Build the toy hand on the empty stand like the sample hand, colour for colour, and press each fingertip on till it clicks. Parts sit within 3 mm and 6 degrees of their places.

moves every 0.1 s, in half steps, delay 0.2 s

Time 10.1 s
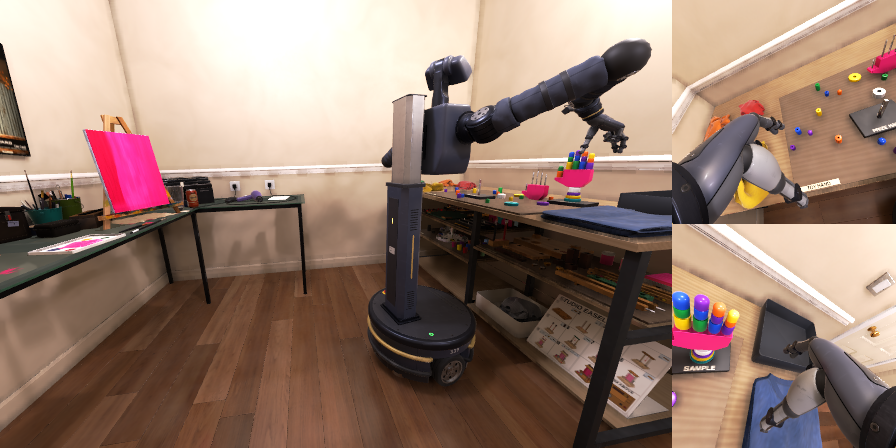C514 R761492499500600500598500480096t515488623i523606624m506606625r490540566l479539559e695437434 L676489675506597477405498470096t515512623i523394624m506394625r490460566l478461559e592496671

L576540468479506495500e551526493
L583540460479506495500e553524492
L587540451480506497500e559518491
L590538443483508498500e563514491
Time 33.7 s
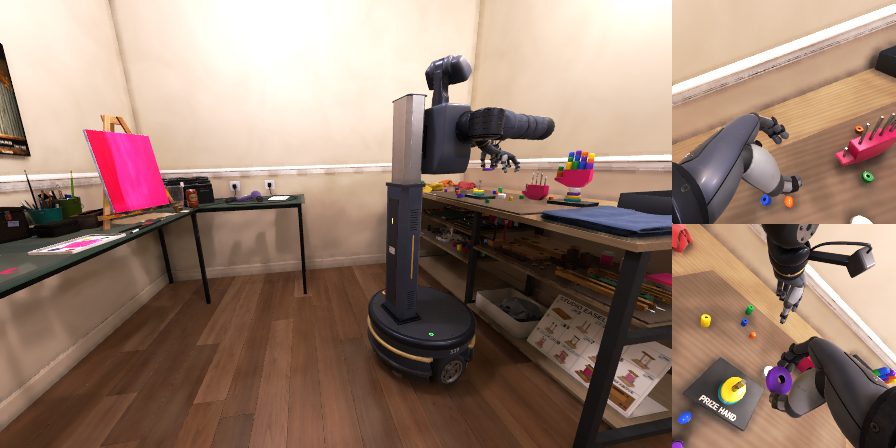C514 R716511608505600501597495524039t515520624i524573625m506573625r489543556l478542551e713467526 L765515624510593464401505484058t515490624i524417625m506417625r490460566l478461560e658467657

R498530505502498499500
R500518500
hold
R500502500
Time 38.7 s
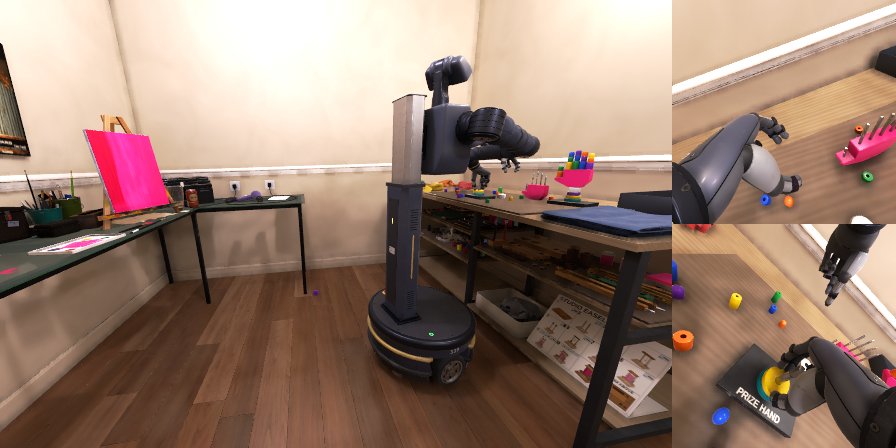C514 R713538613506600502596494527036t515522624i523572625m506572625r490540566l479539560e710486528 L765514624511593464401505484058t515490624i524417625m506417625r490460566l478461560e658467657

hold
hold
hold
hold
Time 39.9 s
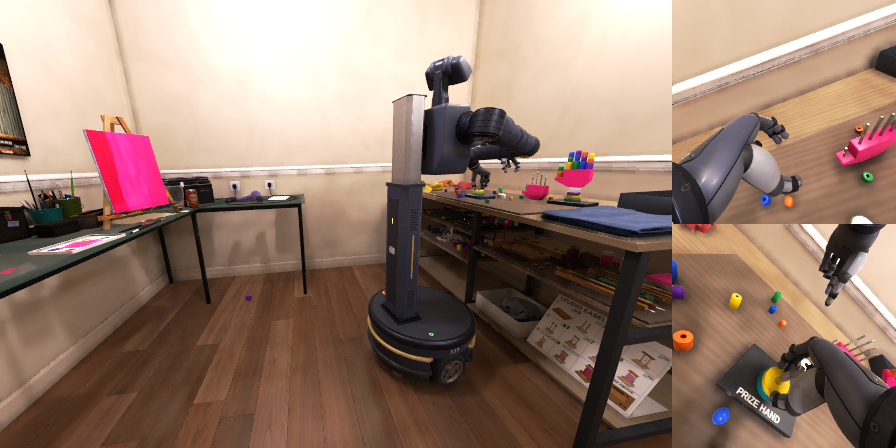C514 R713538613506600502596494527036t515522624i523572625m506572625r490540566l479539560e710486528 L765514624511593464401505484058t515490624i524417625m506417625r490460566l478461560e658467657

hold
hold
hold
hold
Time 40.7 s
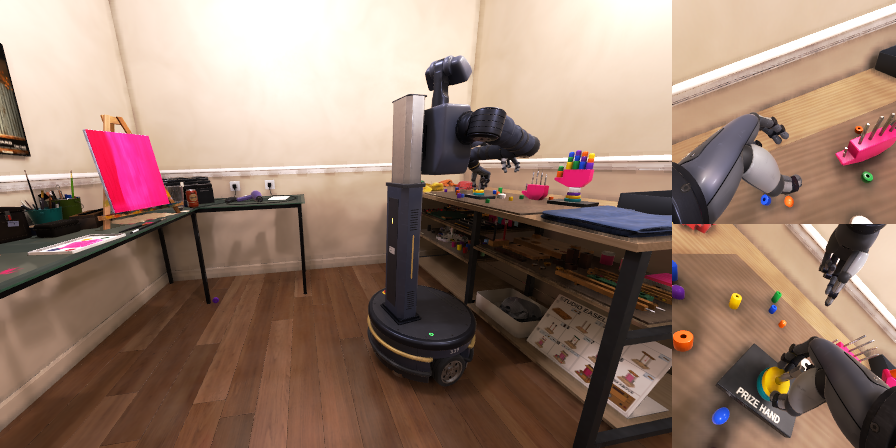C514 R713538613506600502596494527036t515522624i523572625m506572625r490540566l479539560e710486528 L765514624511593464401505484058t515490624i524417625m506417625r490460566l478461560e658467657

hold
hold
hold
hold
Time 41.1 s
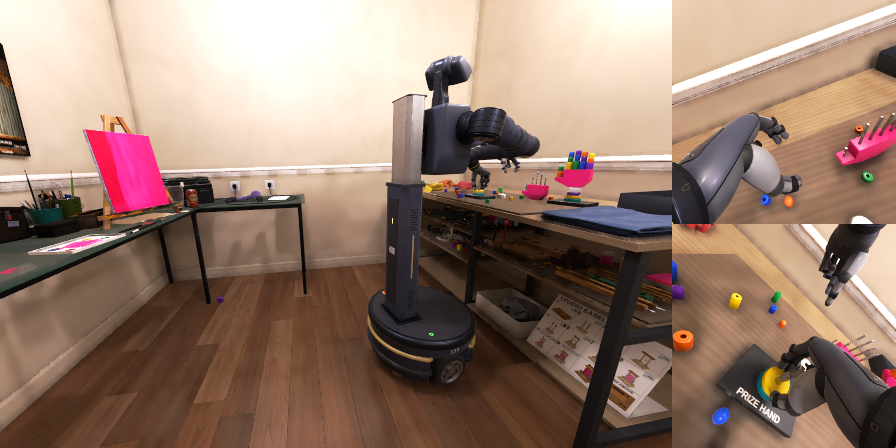C514 R713538613506600502596494527036t515522624i523572625m506572625r490540566l479539560e710486528 L765514624511593464401505484058t515490624i524417625m506417625r490460566l478461560e658467657

hold
hold
hold
hold
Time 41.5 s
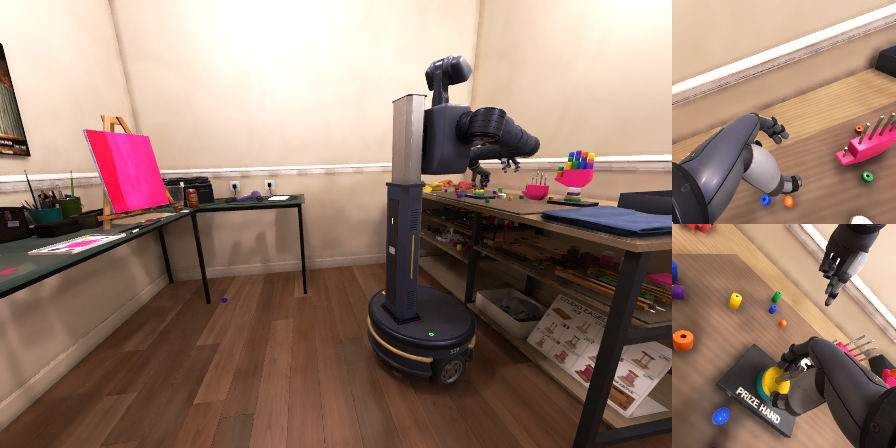C514 R713538613506600502596494527036t515522624i523572625m506572625r490540566l479539560e710486528 L765514624511593464401505484058t515490624i524417625m506417625r490460566l478461560e658467657

hold
hold
hold
hold
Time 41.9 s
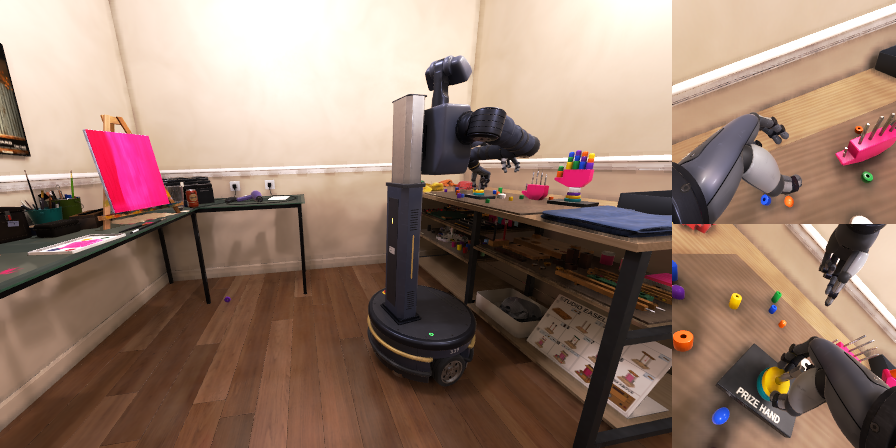C514 R713538613506600502596494527036t515522624i523572625m506572625r490540566l479539560e710486528 L765514624511593464401505484058t515490624i524417625m506417625r490460566l478461560e658467657

hold
hold
hold
hold
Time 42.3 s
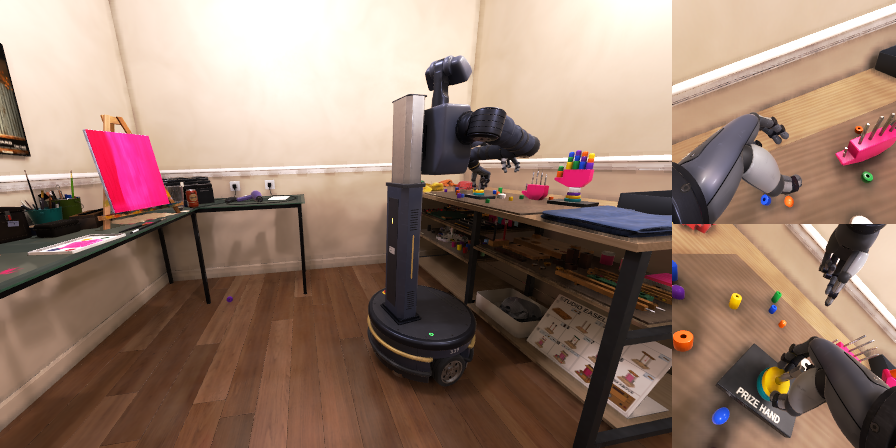C514 R713538613506600502596494527036t515522624i523572625m506572625r490540566l479539560e710486528 L765514624511593464401505484058t515490624i524417625m506417625r490460566l478461560e658467657

hold
hold
hold
hold
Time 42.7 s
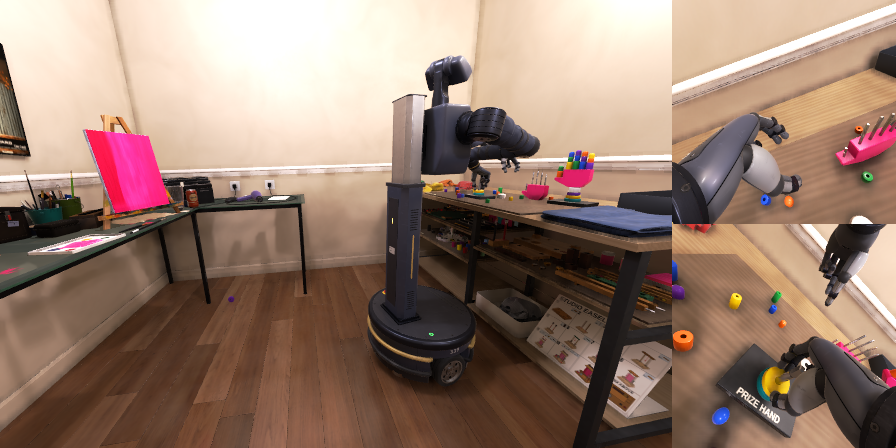C514 R713538613506600502596494527036t515522624i523572625m506572625r490540566l479539560e710486528 L765514624511593464401505484058t515490624i524417625m506417625r490460566l478461560e658467657

hold
hold
hold
R500498500t500492500i500508500m500507500 L486494516t500507500i500492500m500492500
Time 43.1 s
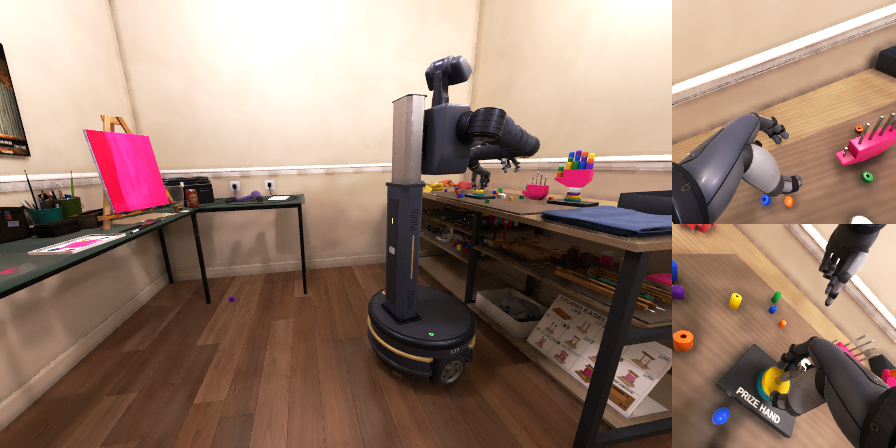C514 R713538613506600502596494527036t515522624i523572625m506572625r490540566l479539560e710486528 L765514624511593464401505484058t515490624i524417625m506417625r490460566l478461560e658467657

R500492500t500484500i500516500m500516500 L469488535504498503500t500509500i500491500m500491500
R498474501t500481500i500519500m500519500 L454482554509494504500
R497454499 L442478565514490506500
R499432498 L437474570517488507500t500501500e442470536
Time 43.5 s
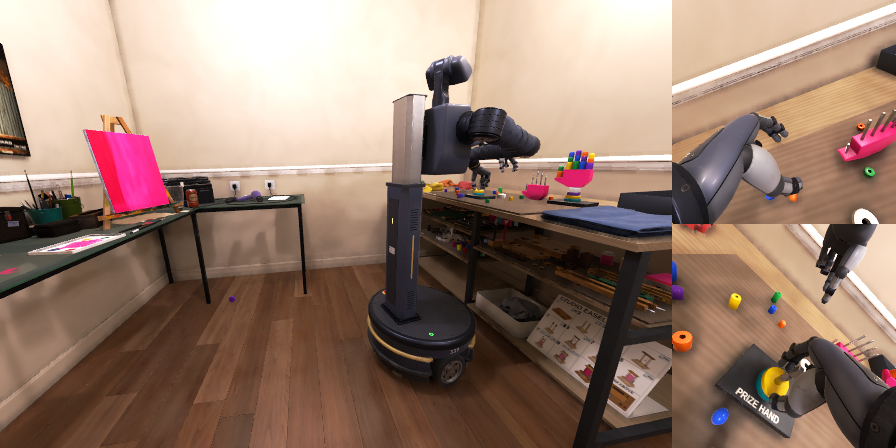C514 R713536613506600502596494527057t515511625i524583626m506583626r490540566l479539560e710484528 L761513629510594466401504483073t515497625i524409625m506409625r490460566l478461560e652465662

R503414496e509450500 L438476571518488508500e445468529
R505412484498498501500e516428487 L438476571518488508500e448474526
R510420468499496503500e522428470 L438476571518488508500e447482524
R517434443499496503500e529430444 L438476571518488508500e450484520
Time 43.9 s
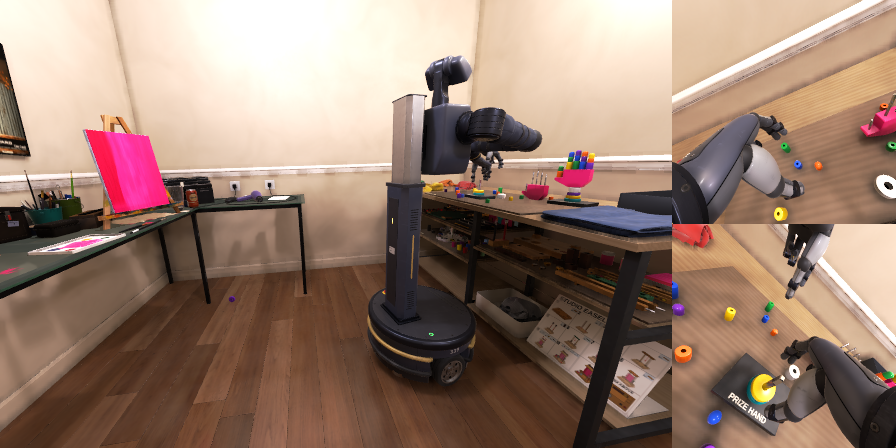C514 R713520613506600502596494527076t515501624i524592625m506592625r490540566l479539560e713473527 L747508646508598479403502474076t515499624i524408625m506408625r490460566l478461560e639459669

R523448424499494503500e532446424 L438476571518490508500e450486517
R527460415497494504500e530470412 L439476569517490507500e449486516
R527470411498494505500e525488407 L443478567515490508500
R527476411498492505500e520490401 L454482554510492506500
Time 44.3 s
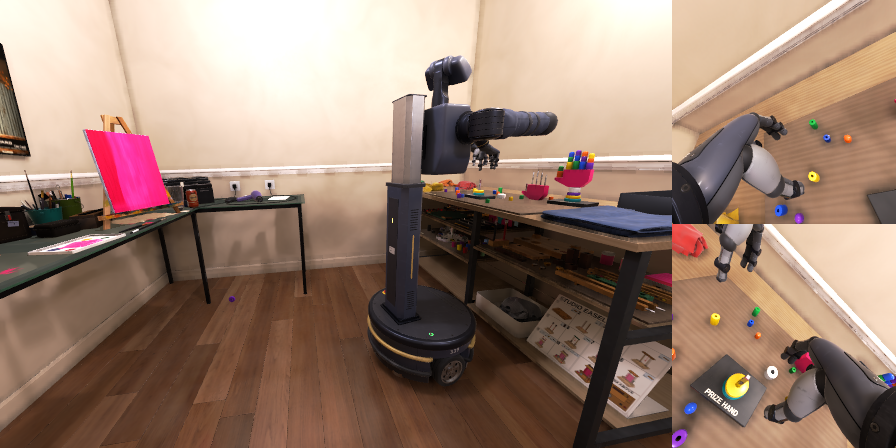C514 R717507599504600502595495531076t515501624i524592625m506593625r490540566l479539560e719462511 L733503662503600493406501466076t515499624i524408625m506408625r490460566l478461560e627456673

R526482409497492504500 L468488538
R526482409497494504500 L484494520503500501500
R525484414499494503500
R521490432
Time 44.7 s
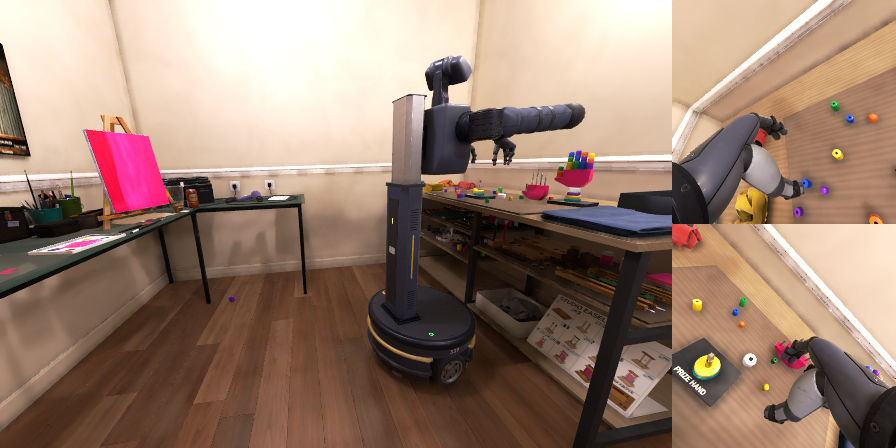C514 R723502579501600501593499536076t515501624i524592625m506593625r490540566l479539560e723461489 L723499673500600500408500462076t515499624i524408625m506408625r490460566l478461560e620456675

R515494451498498501500
R507496476
R502498495
hold
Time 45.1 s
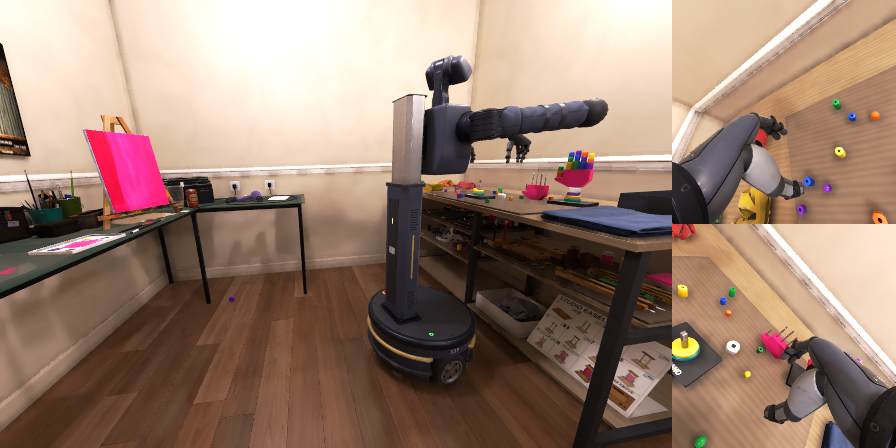C514 R727499565500600500592500539076t515501624i524592625m506593625r490540566l479539560e722461477 L723499673500600500407500462076t515499624i524408625m506408625r490460566l478461560e620456675

hold
hold
B500500503
B500500510
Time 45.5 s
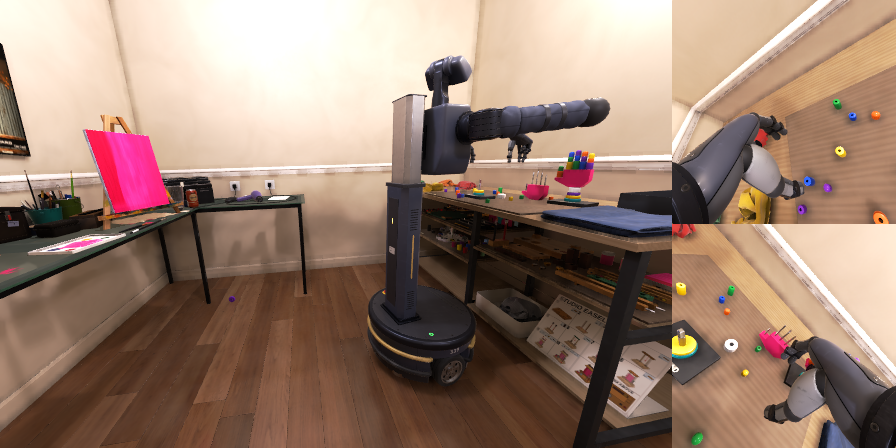C514 R727499565500600500592500539076t515501624i524592625m506593625r490540566l479539560e722461477 L723499673500600500407500462076t515499624i524408625m506408625r490460566l478461560e620456675

L498500501 B500500518
B500500525
L496500502 B500500532
R499500503 B500500538
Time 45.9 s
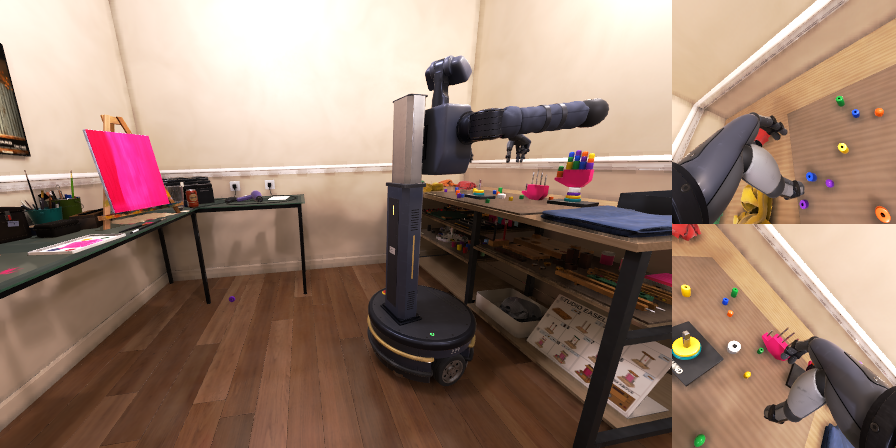C514 R726499570500600500591500542076t515501624i524592625m506593625r490540566l479539560e725461482 L718499678500600500409500459076t515499624i524408625m506408625r490460566l478461560e614456675

L498498501500498500500 B500500544
B500500549
L498500501 B500500555
B500500560
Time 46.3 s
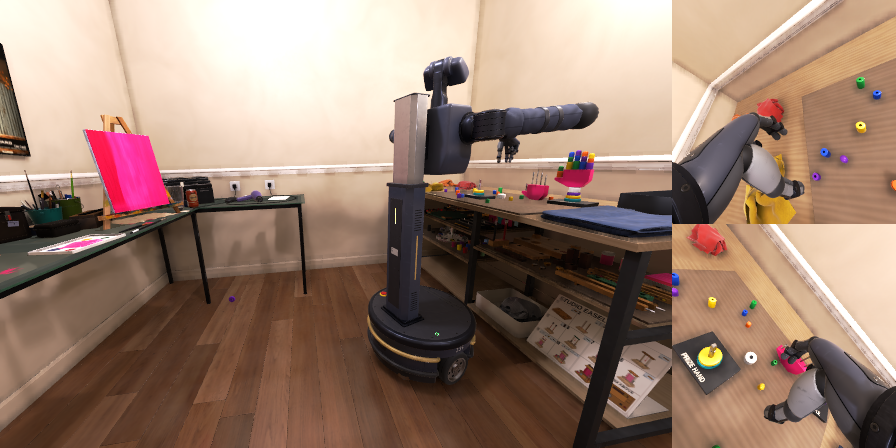C514 R721499585500600500585500553076t515501624i524592625m506593625r490540566l479539560e731461499 L699499691500600500415500447076t515499624i524408625m506408625r490460566l478461560e595456675

R498498501 B501500565
L498500501 B501500569
B500500573
B500500576
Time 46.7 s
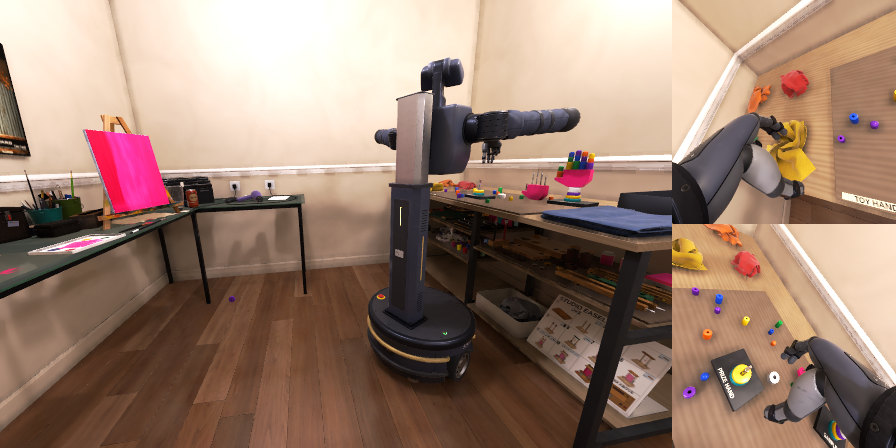C514 R709499606500600500573500568076t515501624i524592625m506593625r490540566l479539560e735461525 L668499706500600500427500432076t515499624i524408625m506408625r490460566l478461560e567456670

B500500578
B501500580
B501500582
L499500498 B500500583
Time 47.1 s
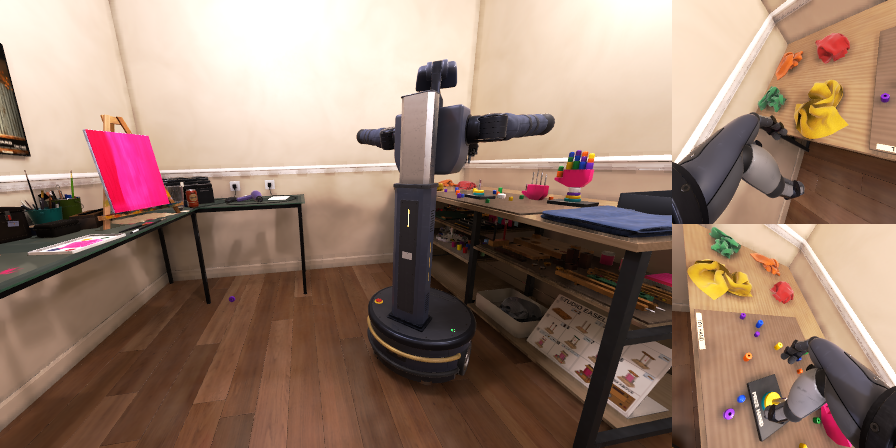C514 R689499628500600500555500584076t515501624i524592625m506593625r490540566l479539560e734461556 L625499716500600500445500416076t515499624i524408625m506408625r490460566l478461560e536456657

B500500583
B501500582
R499500498 B501500581
B500500579
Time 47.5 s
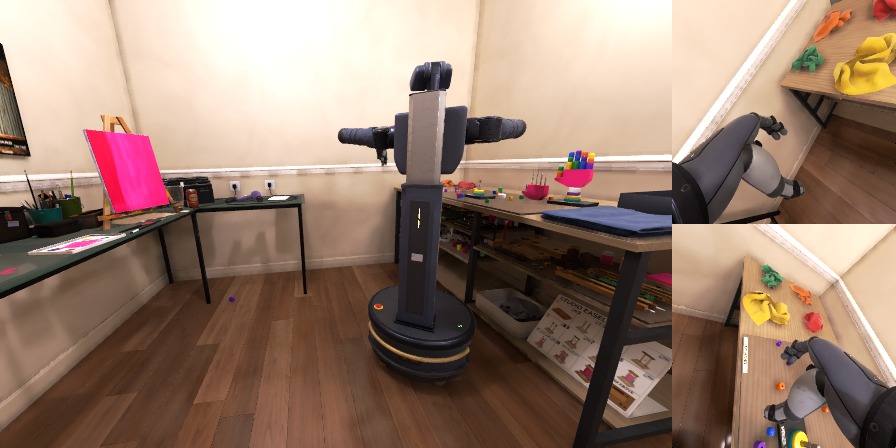C514 R663499647500600500532500595076t515501624i524592625m506593625r490540566l479539560e725461588 L579499715500600500468500405076t515499624i524408625m506408625r490460566l478461560e507456635

B500500576
B500500573
B500500570
B501500566
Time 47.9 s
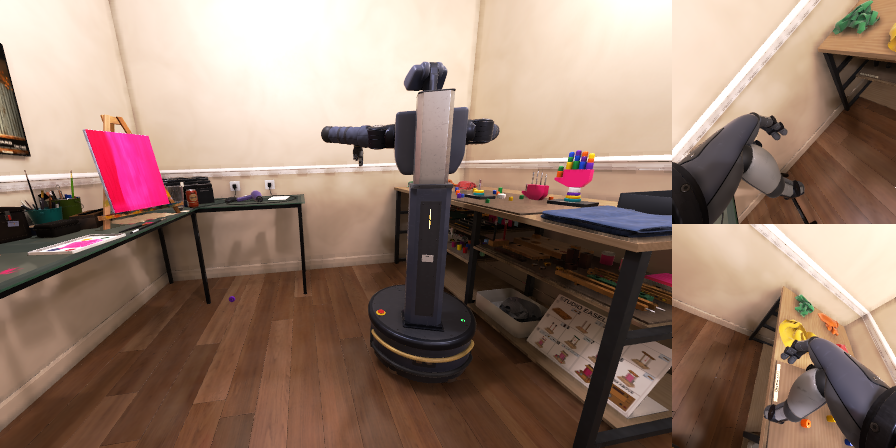C514 R635499657500600500508500600076t515501624i524592625m506593625r490540566l479539560e709461615 L537499703500600500492500400076t515499624i524408625m506408625r490460566l478461560e486456609

L503498501 B501500561
B500500557
B500500551
R504498498 B500500545
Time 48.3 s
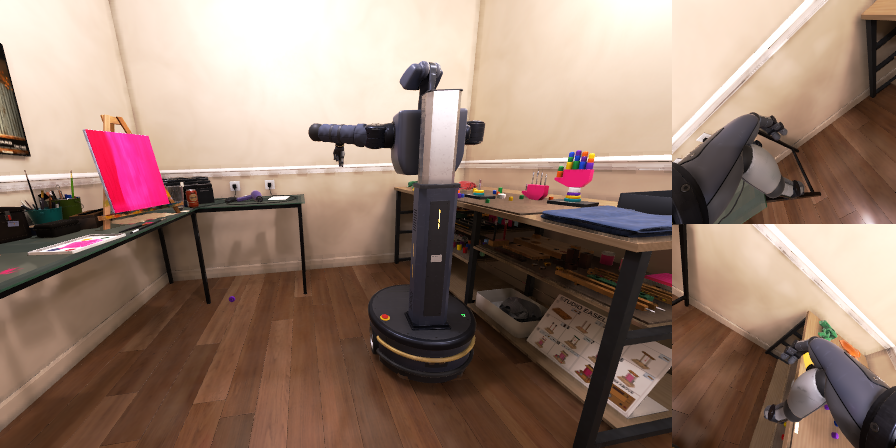C514 R610499661500600500488500599076t515501624i524592625m506593625r490540566l479539560e691461633 L505499686500600500512500401076t515499624i524408625m506408625r490460566l478461560e474456585

B500500539
L503500501 B500500532
L504500503 B500500525
B500499519
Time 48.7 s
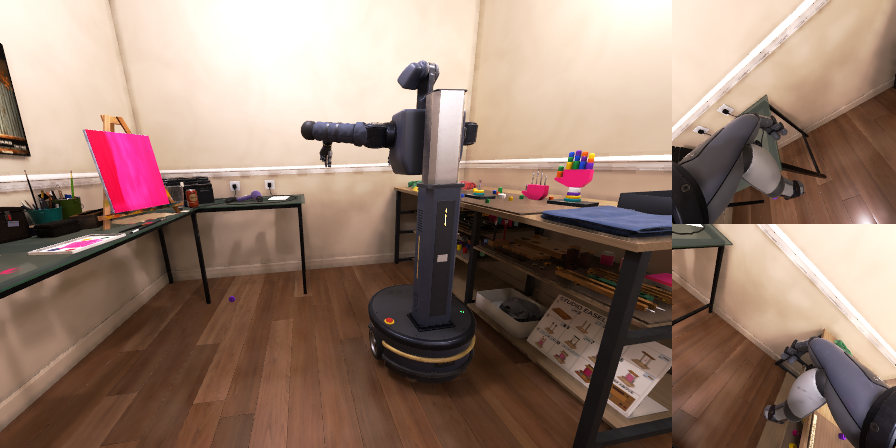C514 R593499660500600500475500597076t515501624i524592625m506593625r490540566l479539560e679461643 L485499671500600500525500403076t515499624i524408625m506408625r490460566l478461560e469456568

B501499512
R503500501 L501500502 B501499505
hold
hold
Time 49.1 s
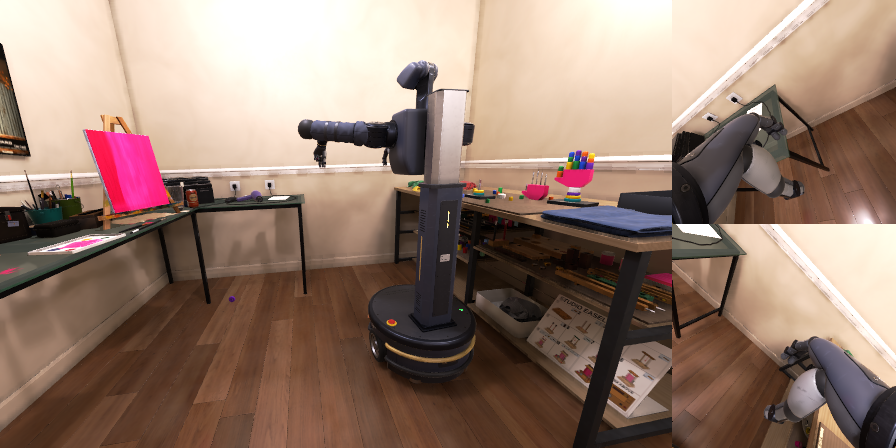C514 R587499659500600500470500595076t515501624i524592625m506593625r490540566l479539560e675461646 L479499665500600500530500405076t515499624i524408625m506408625r490460566l478461560e468456563

hold
hold
hold
hold
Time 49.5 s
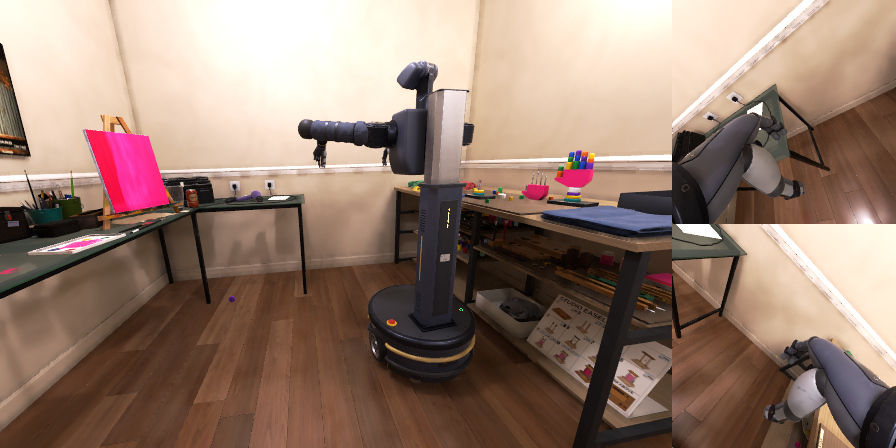C514 R587499660500600500470500595076t515501624i524592625m506593625r490540566l479539560e675461646 L479499665500600500530500405076t515499624i524408625m506408625r490460566l478461560e468456563

B500500501
B500500507
B500500515
B500500523
L496500497 B500500530
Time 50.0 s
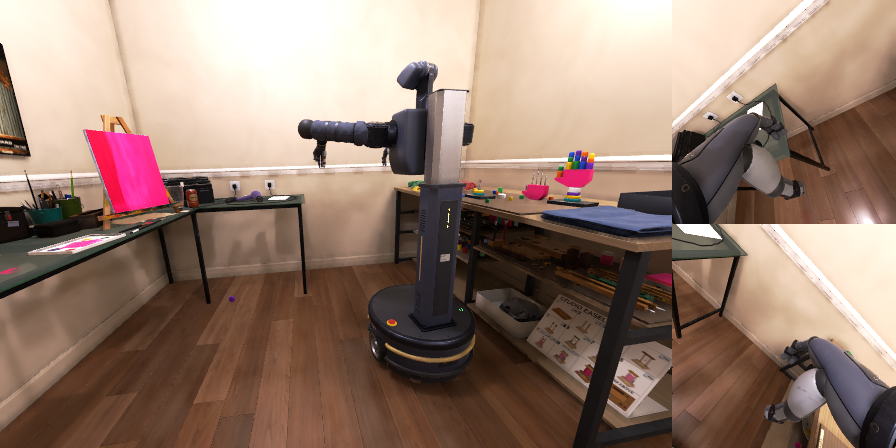C514 R586499659500600500469500595076t515501624i524592625m506593625r490540566l479539560e672461647 L478499664500600500531500405076t515499624i524408625m506408625r490460566l478461560e468456561

R497500499 B500500537
B500500544
B500500550
L499500498 B500500556
